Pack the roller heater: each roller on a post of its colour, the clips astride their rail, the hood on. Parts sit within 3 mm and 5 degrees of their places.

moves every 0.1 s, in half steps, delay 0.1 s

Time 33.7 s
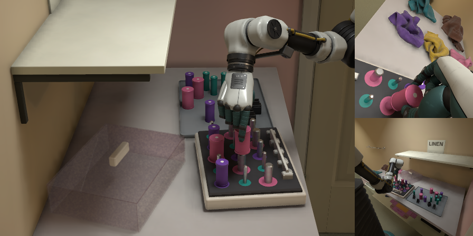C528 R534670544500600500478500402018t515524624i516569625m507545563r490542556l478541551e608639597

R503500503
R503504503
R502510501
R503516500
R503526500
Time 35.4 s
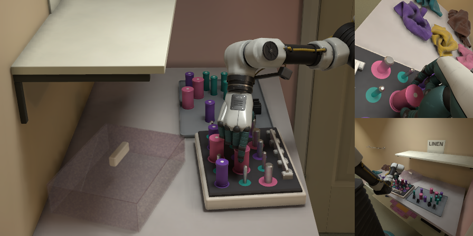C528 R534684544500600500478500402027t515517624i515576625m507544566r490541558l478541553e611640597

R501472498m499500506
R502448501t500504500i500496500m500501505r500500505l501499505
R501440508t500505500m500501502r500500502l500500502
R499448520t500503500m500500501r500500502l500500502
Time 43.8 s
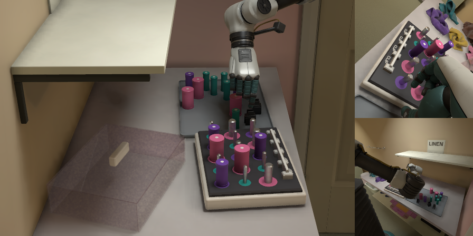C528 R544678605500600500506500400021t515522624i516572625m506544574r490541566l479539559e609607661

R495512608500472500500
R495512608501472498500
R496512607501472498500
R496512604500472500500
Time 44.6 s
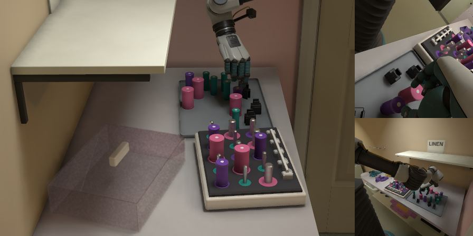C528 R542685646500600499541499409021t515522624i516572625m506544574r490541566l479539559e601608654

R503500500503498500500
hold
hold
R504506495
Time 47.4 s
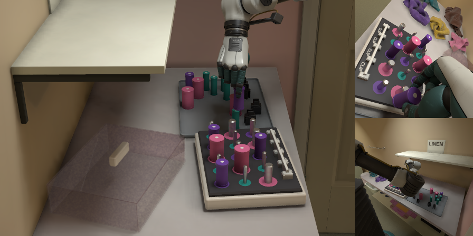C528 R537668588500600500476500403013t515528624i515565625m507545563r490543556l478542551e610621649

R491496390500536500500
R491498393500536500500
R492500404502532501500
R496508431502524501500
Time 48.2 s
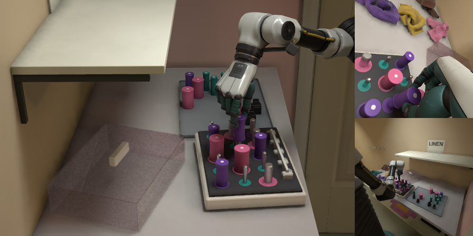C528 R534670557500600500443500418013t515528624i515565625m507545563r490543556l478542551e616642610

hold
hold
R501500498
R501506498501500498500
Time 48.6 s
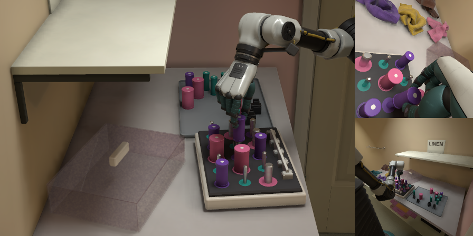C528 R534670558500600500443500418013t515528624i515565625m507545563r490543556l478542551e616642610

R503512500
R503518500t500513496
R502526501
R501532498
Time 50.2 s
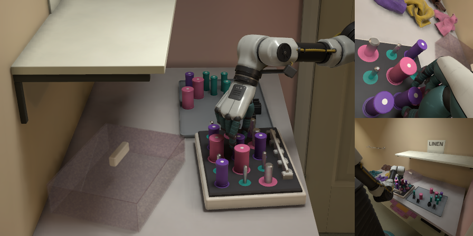C528 R534684558501600501443501418022t514521624i515573625m507544566r490542558l478541553e618643608

R499452504m500500506r500499506l501499503
R495454519500504500500m499500504l501498503
R491468539500506500500m499500503r500501503l501499503
R480482567500510500500m500500502r500500502
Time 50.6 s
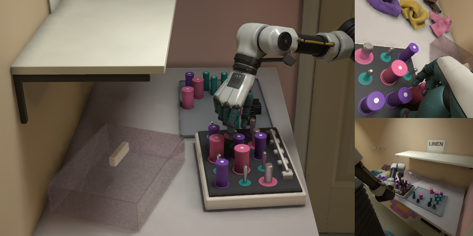C528 R532676562501600501441501419027t515518624i515576625m506543573r490541564l479539557e616641613

R474492590500516500500r500500502l500500502
R468498604500518500500
R468502606500518500500l500500501
R467506608500518500500
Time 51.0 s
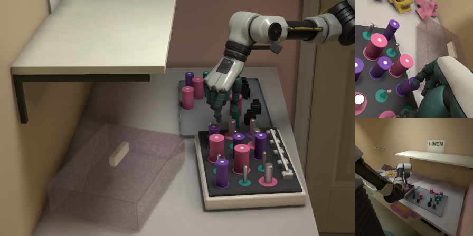C528 R526676583501600500432501427027t515518624i515576625m506543574r490541566l479539559e613633634

R468510606499518502500
R466512605500518503500
R466514605502518501500
R467514608500518500500
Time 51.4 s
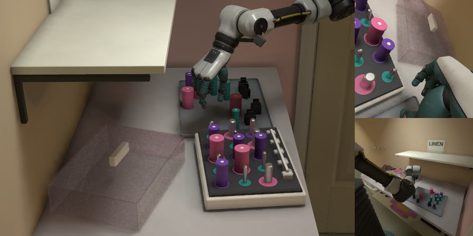C528 R518679606501600500423501436027t515518624i515576625m506543574r490541566l479539559e611622648

R468514606500518500500
R466512605502518501500
R466514605502518501500
R468514604500518503500
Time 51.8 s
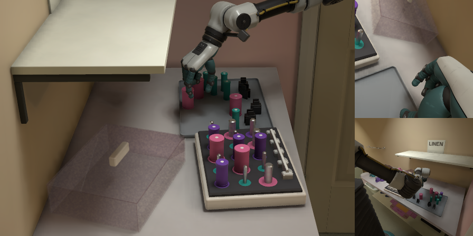C528 R511682629501600500415501447027t515518624i515576625m506543574r490541566l479539559e608615653

R469512602500518503500
R476510582502514501500
R482506558502510501500
R493502530
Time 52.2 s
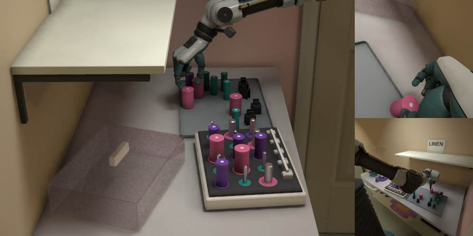C528 R505685647500600500410499456027t515518624i515576625m506543574r490541566l479539559e602613651

hold
hold
hold
hold
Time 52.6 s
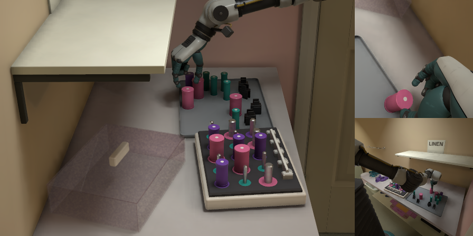C528 R505686648499600500410499457027t515518624i515576625m506543574r490541566l479539559e602613651

hold
R501508498501502498500
R501520498t500505500i500494500
R504530495i500490500
R503528497i500495500
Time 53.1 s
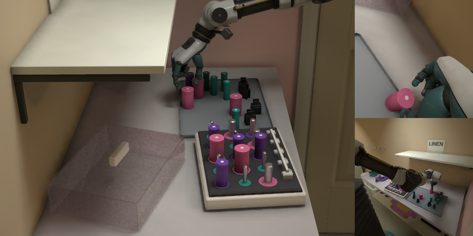C528 R504689648500600500409500458023t515520624i515573625m506543574r490541566l479539559e600615647

R503522497500500500500t500503500i500495500
R504512498t500504500
Rt501509499i502491498m500500497r500500497l500501498
R504494498t501514497i502487496l501500497
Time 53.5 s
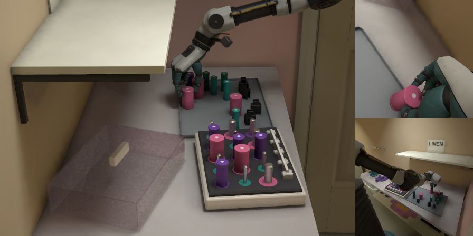C528 R504694648500600500409500458020t515522624i515570626m507543574r490541566l479539559e599616644

R505474497m500500497r500500497l501500497
R508454491t501515497i501486497m500500497r500500497l501501498
R517450470m500500497l500500498
R531456445500498500500m500500497r500500497l500500498
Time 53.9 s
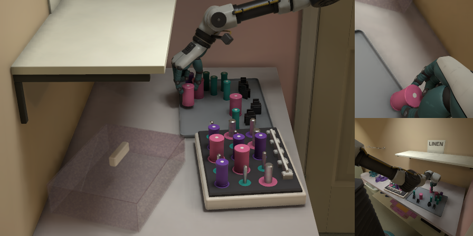C528 R505688647500600500409500458018t515523624i515569625m507544569r490541562l479540556e604614651

R544462422500496500500i502485496m500500497r500500497l500500498
R553462406500494500500
R557464399m500500497r500501497l500501498
R555464397498496499500
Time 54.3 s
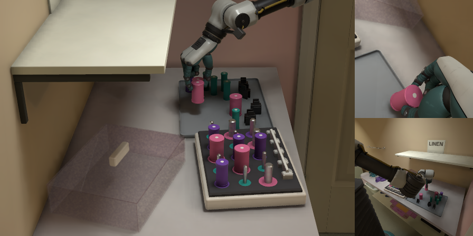C528 R515681630500600501411500455018t515523624i515568625m507544566r491541559l479540553e612611660

R554466399498494499500
R555466397i502486496m500501498r499501499l500501499
R555466400500496500500
R554466399500494500500
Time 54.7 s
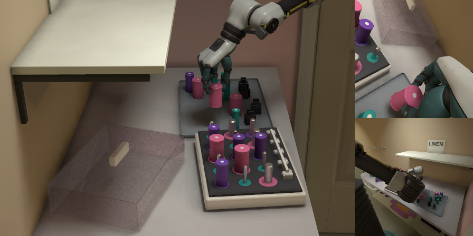C528 R526674609500600500412500452018t515523624i515568625m507544563r490542557l478541551e618615659

R554472399498494499500
R556478396498494499500
R556488396500494500500
R554494399500494500500
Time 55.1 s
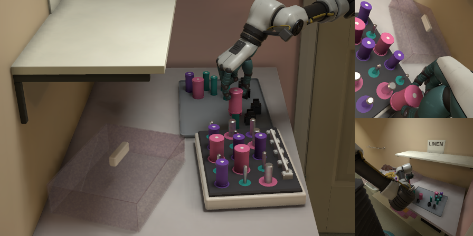C528 R538669588500600500414500449019t515523624i515568625m507545563r490542556l478541551e625633643

R544502417
R533506436500496500500
R517506467
hold
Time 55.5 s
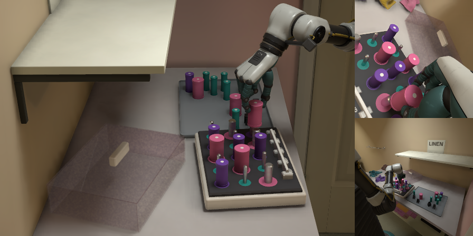C528 R546670572500600500416500446019t515523624i515568625m507545563r490542556l478541551e633644623

R501498498
R501498498
hold
R503500497500500497500
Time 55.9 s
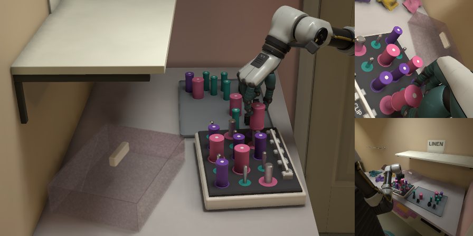C528 R546670572500600500416500446019t515523624i515568625m507545563r490542556l478541551e633644623

R503504497500500494500
R501510498
R498518499
R501528498
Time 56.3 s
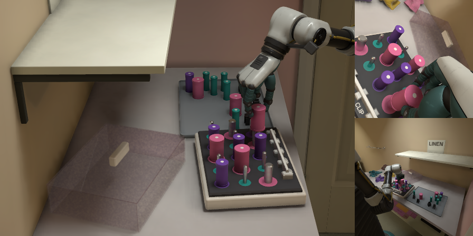C528 R547672572502600500416502446019t515523624i515568625m507545563r490542556l478541551e633644623

R501534498
R501536498
R501534498
R503526497
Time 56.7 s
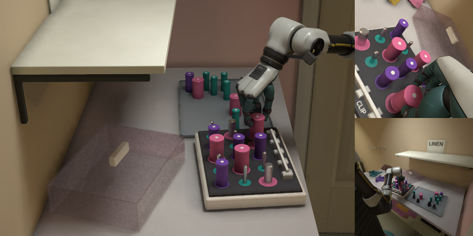C528 R546680572502600500416502446019t515523624i515568625m507545563r490542556l478541551e635645621

R501518498t501511498i502489498r500501499
R501508498t501504499i501496499r500501500
Rt500499500i500501500r500499500
R503498497t500497500i499503500r500499500
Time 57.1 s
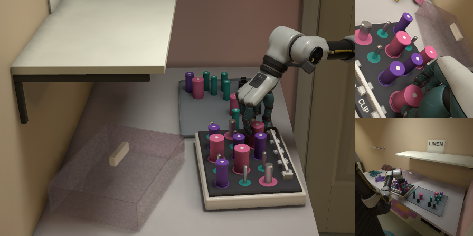C528 R546683572502600500416502446020t515523624i515570625m507545563r490543556l478541551e636645620

Rt500495500i500504500
R501498498t500494500i500506500m500499505r500500503l500500503
Rt500497500m500498507r500499504l500499503
Ri500502500m500499509r500499507l501497504
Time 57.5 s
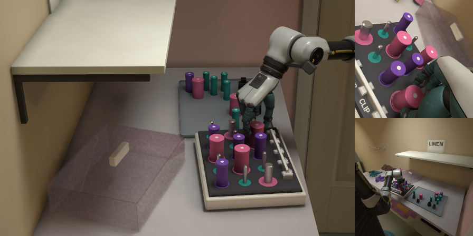C528 R547684572502600500416502446027t515517624i515575625m507544565r490541558l478541553e636645620

Rl501498504
Rm500501504r500500504l500500503
R498498499r500500502l500501503
Rr500500502l500500502
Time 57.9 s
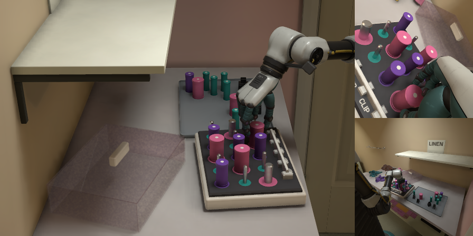C528 R547684572502600500416502446028t515517624i515576625m507543573r490541564l478539557e636645620

hold
hold
R501474498
R500452503500502500500t500505500i500495500l501500501
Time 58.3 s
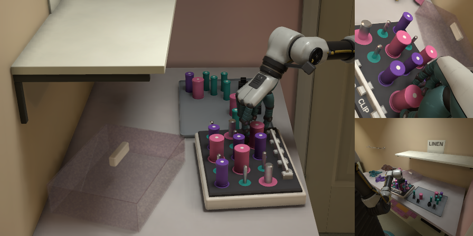C528 R546682572502600500416502446028t515517624i515576625m507544574r490540566l478539559e635645621

R499452517502506501500
R496470536504512501500t500505500i500495500
R493488564506522500500t500504500i500496500
R491500589508530499500i501495499l500500499
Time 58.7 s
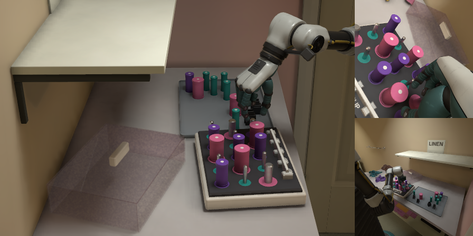C528 R545675580502600502411503454020t515523624i515571625m507544574r490540566l479539560e633641630

R489508603510534501500i500499500l500500499
R488510607510536501500t501504499i501495499
R488510607510536501500t500501500i500501500l500500501
R486508606510536501500
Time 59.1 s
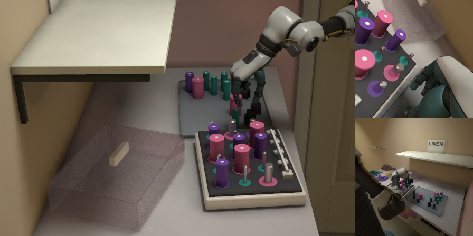C528 R543678603503600508402505478014t515526624i516567625m507544574r490540566l479539559e631630650

R486510606510536501500
R486510603510536501500t500499500
R486510606510536501500
R486508606510536501500
